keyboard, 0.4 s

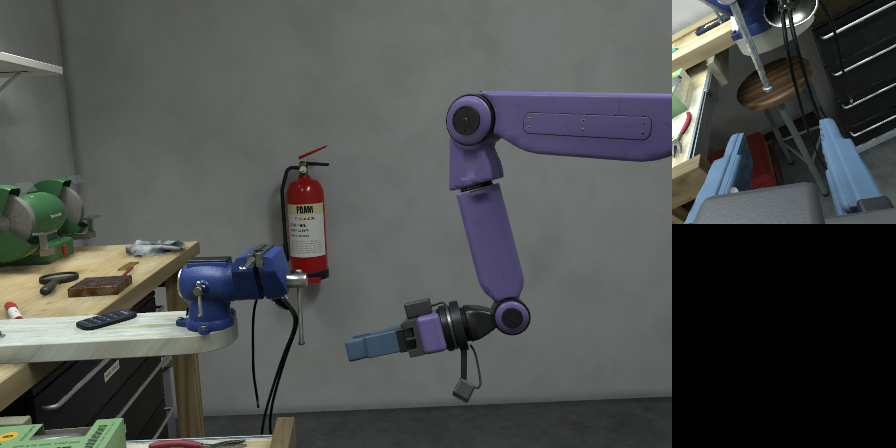R 18 298 818, -97 21 14, 19 22 96, 54. Camera 1135, -1 14 99, 100 5 0

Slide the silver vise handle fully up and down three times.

> a10 f5 w4 i8 q2 j10
